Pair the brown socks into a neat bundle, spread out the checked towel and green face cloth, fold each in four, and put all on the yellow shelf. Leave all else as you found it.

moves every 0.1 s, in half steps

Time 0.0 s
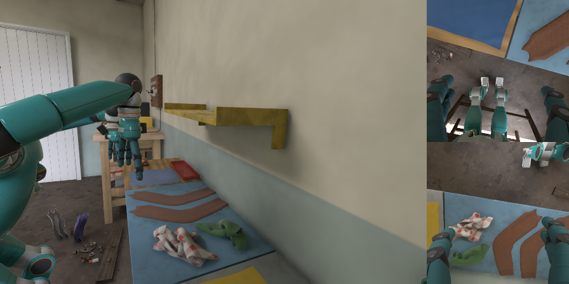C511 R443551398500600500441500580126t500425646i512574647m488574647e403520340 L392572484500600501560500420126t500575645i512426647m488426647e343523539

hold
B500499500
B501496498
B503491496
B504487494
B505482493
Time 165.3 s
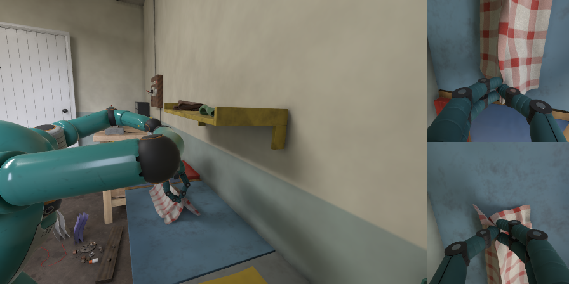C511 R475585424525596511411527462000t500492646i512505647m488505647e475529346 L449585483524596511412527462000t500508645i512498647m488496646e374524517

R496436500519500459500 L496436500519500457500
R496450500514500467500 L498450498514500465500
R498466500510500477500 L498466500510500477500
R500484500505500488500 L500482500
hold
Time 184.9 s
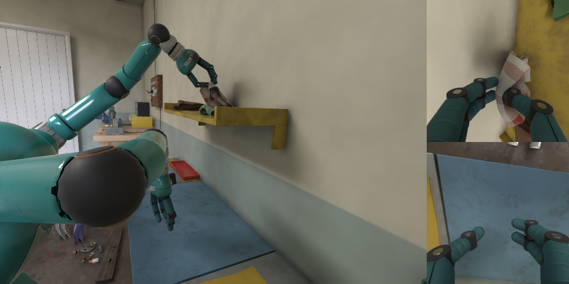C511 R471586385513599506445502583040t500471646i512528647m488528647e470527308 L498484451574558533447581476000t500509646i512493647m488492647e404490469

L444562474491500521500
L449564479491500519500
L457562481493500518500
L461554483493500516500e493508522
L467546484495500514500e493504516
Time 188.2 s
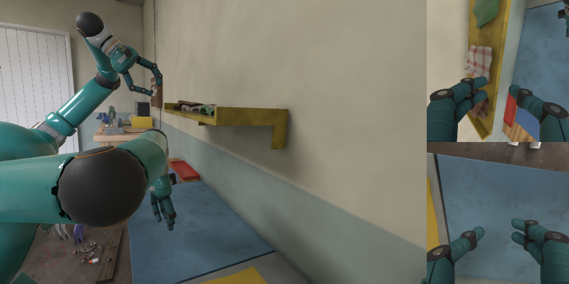C511 R471586385513599506445502583040t500471646i512528647m488528647e470527308 L451490430568567530442574465032t500525645i512476646m488476647e391482477

done
